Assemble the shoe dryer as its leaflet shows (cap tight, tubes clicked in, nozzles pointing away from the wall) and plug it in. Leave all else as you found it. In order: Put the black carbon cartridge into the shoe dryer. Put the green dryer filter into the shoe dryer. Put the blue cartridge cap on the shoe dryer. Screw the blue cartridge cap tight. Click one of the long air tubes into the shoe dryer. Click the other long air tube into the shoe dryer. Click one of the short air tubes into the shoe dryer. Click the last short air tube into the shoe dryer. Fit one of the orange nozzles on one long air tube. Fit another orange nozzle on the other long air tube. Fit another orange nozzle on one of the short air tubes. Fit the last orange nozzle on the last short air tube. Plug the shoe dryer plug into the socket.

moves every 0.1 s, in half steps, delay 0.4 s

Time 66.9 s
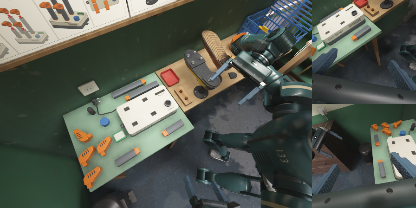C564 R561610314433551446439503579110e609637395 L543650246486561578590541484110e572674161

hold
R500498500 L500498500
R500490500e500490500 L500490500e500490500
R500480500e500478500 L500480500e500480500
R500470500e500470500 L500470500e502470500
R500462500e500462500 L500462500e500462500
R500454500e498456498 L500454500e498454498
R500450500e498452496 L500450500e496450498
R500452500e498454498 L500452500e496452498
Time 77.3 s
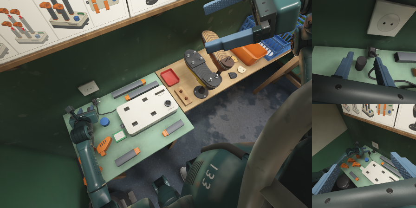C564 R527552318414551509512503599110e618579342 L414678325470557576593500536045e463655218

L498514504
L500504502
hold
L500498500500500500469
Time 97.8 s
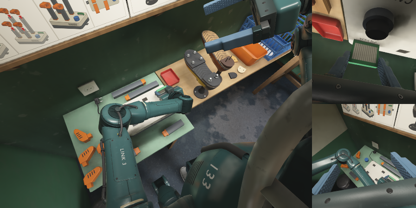C564 R527552318414551509512503599110e618579342 L511676350461565565415501448059e473606285

hold
hold
hold
hold
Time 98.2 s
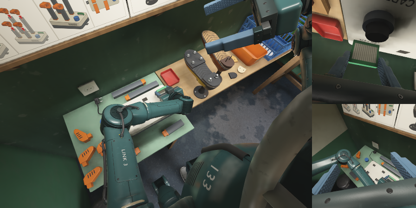C564 R527552318414551509512503599110e618579342 L511677350461564566415501448059e473606285

hold
hold
L500498500
L500496500
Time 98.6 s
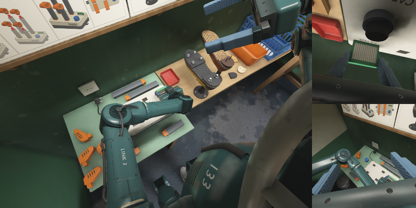C564 R527552318414551509512503599110e618579342 L511677350461565565415501448059e473606285

L502496498
L502500498
L502504500
L500508500
L500510500
L500514500
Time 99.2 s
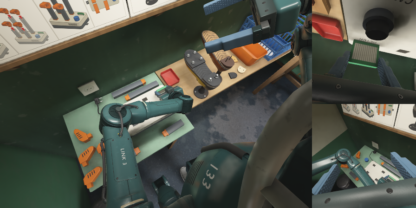C564 R527552318414551509512503599110e618579342 L511676350461565565415501448059e473605285

L500500500
hold
hold
hold
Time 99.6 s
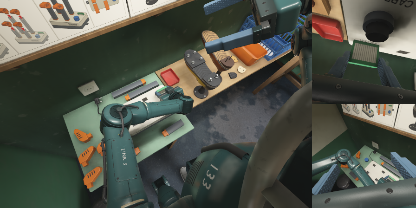C564 R527552318414551509512503599110e618579342 L511677350461564566415501448059e473606285

hold
hold
hold
L500496500
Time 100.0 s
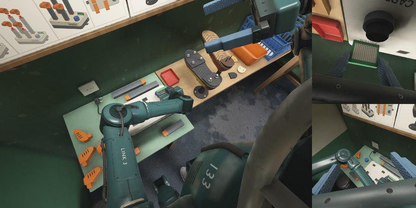C564 R527552318414551509512503599110e618579342 L511677350461565565415501448059e473606285

L500492500
L498494502
L498500504
L498504504
L500508502
L500510500
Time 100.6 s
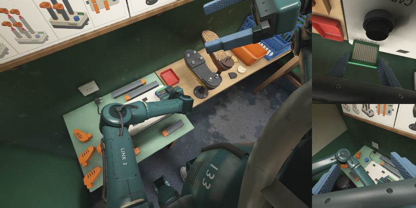C564 R527552318414551509512503599110e618579342 L511676350461565565414501448059e473605285

L500510500
L500514500
L500500500
hold
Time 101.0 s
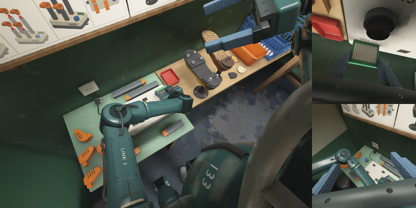C564 R527552318414551509512503599110e618579342 L511676351461565565415501448059e473606285

hold
hold
hold
hold
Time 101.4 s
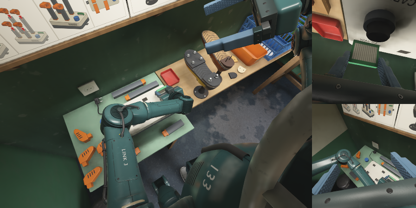C564 R527552318414551509512503599110e618579342 L511676351461565565414501448059e473606285

hold
L500496500
L500492498
L498494498
L496500498
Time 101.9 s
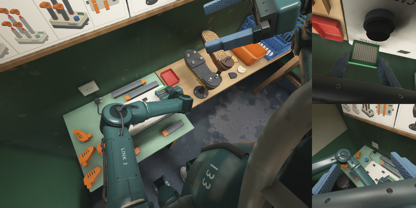C564 R527552318414551509512503599110e618579342 L511677351461565565415501448059e473606285

L498506500
L500508500
L500510500
L500510500
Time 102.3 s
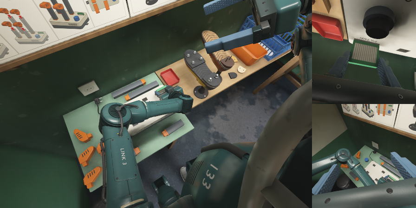C564 R527552318414551509512503599110e618579342 L510676350461565565415501448059e472605285

L500516500
L500500500
hold
hold
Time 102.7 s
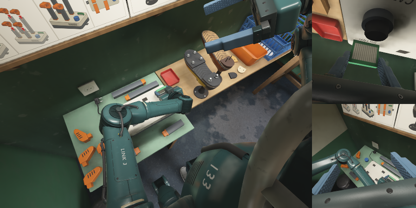C564 R527552318414551509512503599110e618579342 L510677351461565566415501448059e473606285

hold
hold
hold
L500498500
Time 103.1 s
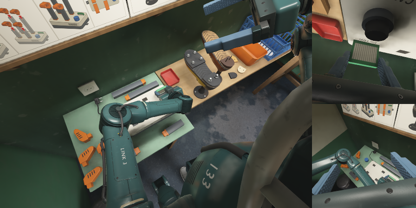C564 R527552318414551509512503599110e618579342 L510677351461565565415501448059e473605285

L500494500
L502492500
L502496498
L502500498
L500506498
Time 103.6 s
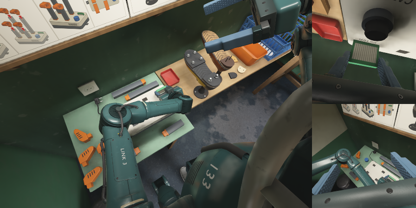C564 R527552318414551509512503599110e618579342 L510676350461565565415501448059e473605285

L500510500
L500512500
L502512500
L500500500
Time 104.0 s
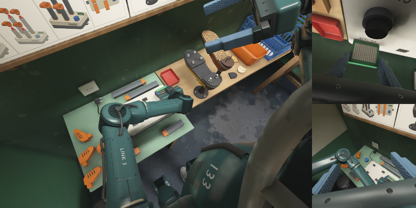C564 R527552318414551509512503599110e618579342 L511676350461565565415501448059e473605285

hold
hold
hold
hold
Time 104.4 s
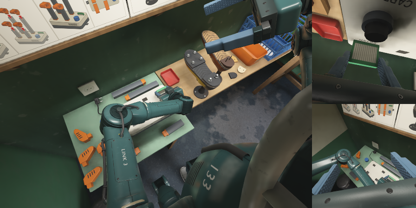C564 R527552318414551509512503599110e618579342 L511677350461565566415501448059e473605285

hold
hold
L500496500
L502494500
L502494502
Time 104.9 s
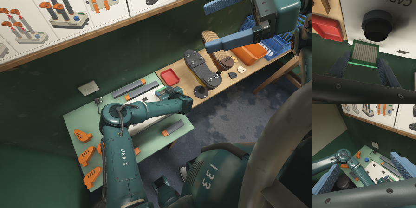C564 R527552318414551509512503599110e618579342 L511677350461565565415501448059e473605285

hold
L502502502
L502508502
L500512500
L500512500
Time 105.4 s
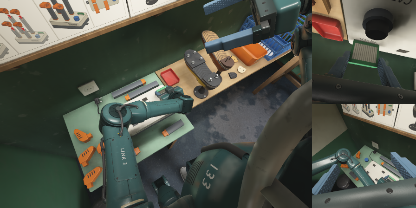C564 R527552318414551509512503599110e618579342 L511676350461565565415501448059e473605285

L500514500
L500500500
hold
hold
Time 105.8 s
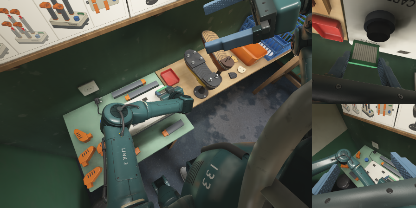C564 R527552318414551509512503599110e618579342 L511677351461565565415501448059e473605285

hold
hold
hold
hold
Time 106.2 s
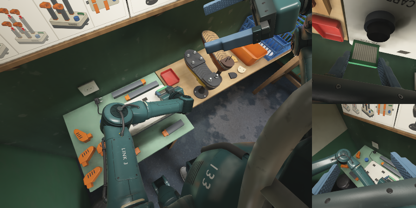C564 R527552318414551509512503599110e618579342 L511677351461565565415501448059e473605285

L500496500
L500492500
L500494498
L500500496
L500504498
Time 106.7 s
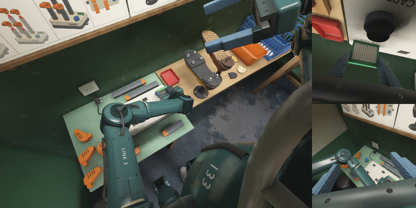C564 R527552318414551509512503599110e618579342 L511676350461565565415501448059e473605285

L500508498
L502510500
L502512500
L500514500
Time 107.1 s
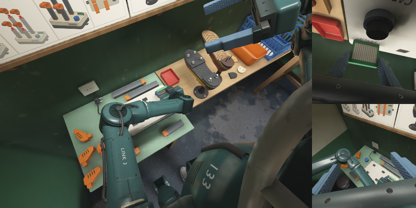C564 R527552318414551509512503599110e618579342 L511676350461565565415501448059e473605285

L500500500
hold
hold
hold
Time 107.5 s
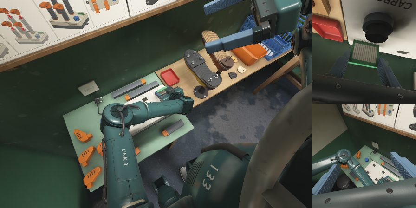C564 R527552318414551509512503599110e618579342 L511677350461564566415501448059e474606285

hold
hold
L500498500
L500494500
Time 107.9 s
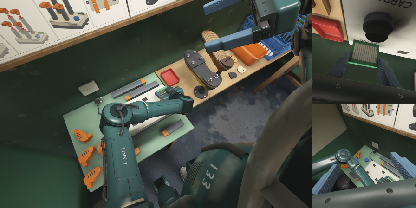C564 R527552318414551509512503599110e618579342 L511677350461565565415501448059e473605285

L500492500
L498494504496500496500
L495498507491500495500
L493500507491500495500
L494502505491500495500
L494502505491500495500
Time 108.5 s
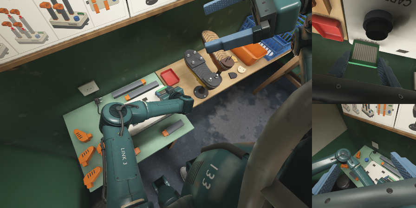C564 R527552318414551509512503599110e618579342 L511675350462566565414501448059e473604285

L494502505491502495500
L496506504
L500510502
L502512498
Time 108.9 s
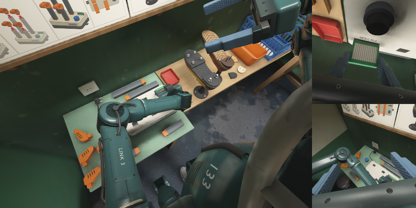C564 R527552318414551509512503599110e618579342 L510676351464571560415501448059e471603285

L502512500
L502514498
L502512498
L502512498
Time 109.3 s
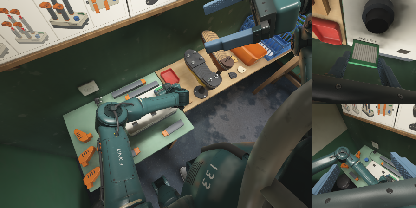C564 R527552318414551509512503599110e618579342 L509677352466574559414501449059e471603285

L502512498
L502512498
L502512498
L504512498
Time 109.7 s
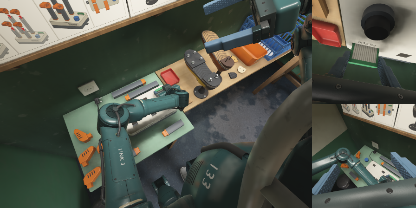C564 R527552318414551509512503599110e618579342 L509679352466573559414501449059e471605285

L504510498
L502506498
hold
hold
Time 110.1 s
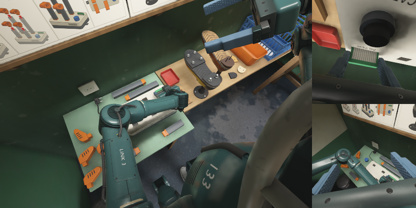C564 R527552318414551509512503599110e618579342 L509682352466573559414501449059e472606285

L502502498500500500519
hold
hold
L500498500
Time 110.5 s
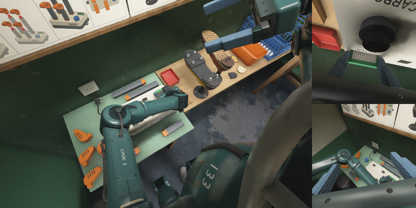C564 R527552318414551509512503599110e618579342 L509683352466573559414501449059e473607285

hold
L503482492
L508460481500498498490
L497444472504480483500
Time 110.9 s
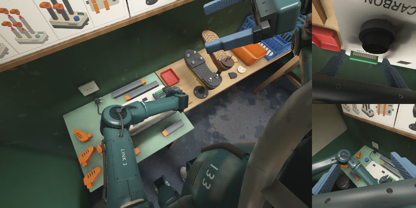C564 R527552318414551509512503599110e618579342 L510683352466573559414501449078e473607285

L476438469512454464500
L458440471517438452500
L449448474518430444500
L447456476520426443500
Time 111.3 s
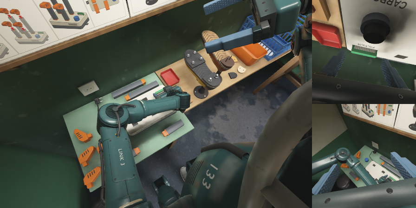C564 R527552318414551509512503599110e618579342 L511677349466574558416503447073e471605285

L447460478520424445500
L449468478518422448500
L449476478516422448500
L449482476516420450500
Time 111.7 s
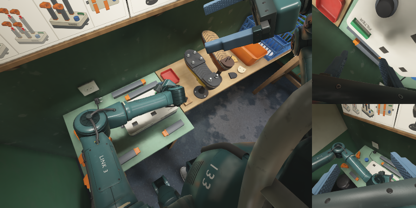C564 R527552318414551509512503599110e618579342 L500663342469581550465539415068e455604277

L447488476515418454500e473536457
L449492478513418456500
L449496478513418456500
L451498475513416458500
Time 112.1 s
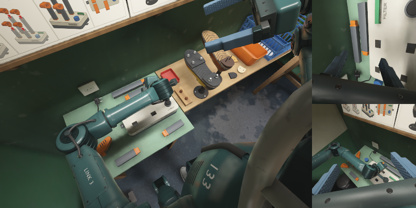C564 R527552318414551509512503599110e618579342 L490657338473586543527550418068e448608270

L451500475510414461500
L449502476508414465500
L449506476508412465500
L451508475506412467500
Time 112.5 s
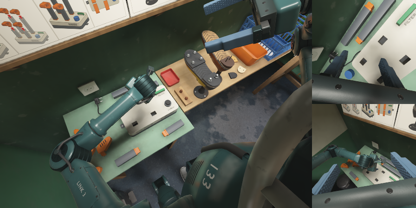C564 R527552318414551509512503599110e618579342 L477655332478591535588534466068e441616258

L451510475505410469500
L451514477503410471500e489506475
L449516478503410473500e487502475
L449518478501408476500
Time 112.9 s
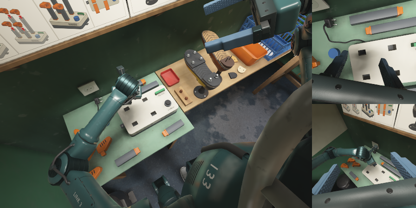C564 R527552318414551509512503599110e618579342 L466656327483595526595508531068e439622251

L451526475499408478500
L451534475498408480500
L451540475498406482500
L451546475496406484500
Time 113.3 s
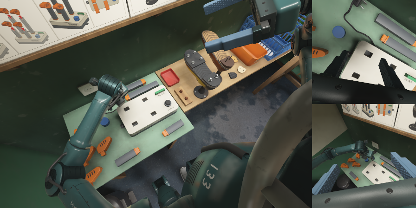C564 R527552318414551509512503599110e618579342 L455659322489598517552491585068e438624246

L451552475494408487500
L453560479493410489500
L458564481493416489500
L470560485495442493500
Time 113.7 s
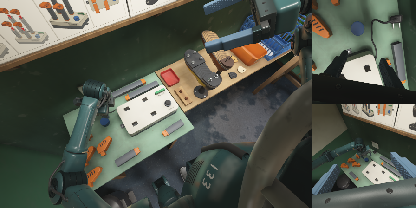C564 R527552318414551509512503599110e618579342 L444668317494600508482491598068e439629241

L485552494498472498500
L496532500500492500500
L500514500
hold
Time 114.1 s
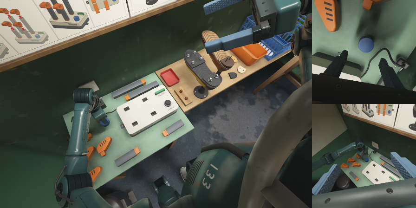C564 R527552318414551509512503599110e618579342 L435679313500600501432499574068e441633239

hold
L500518502502500500494
L503540506
L502548504500502500500
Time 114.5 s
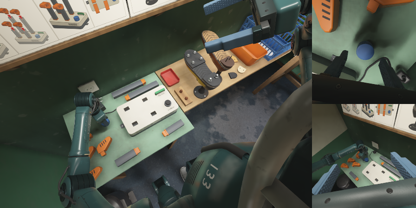C564 R527552318414551509512503599110e618579342 L434686312500600501428500569068e443635239

L500546502
L500538502
L502528502
L500516500
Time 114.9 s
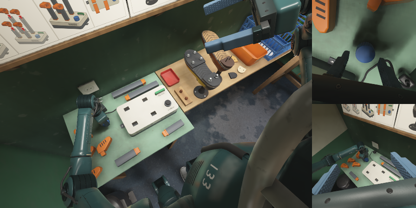C564 R527552318414551509512503599110e618579342 L434691313501600501428499569062e444636239

hold
hold
L500498500500500500470
hold
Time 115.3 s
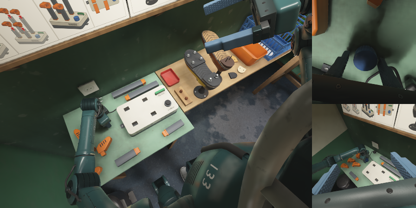C564 R527552318414551509512503599110e618579342 L434699313501600501428500569062e446638240

hold
L500500500
hold
hold
hold
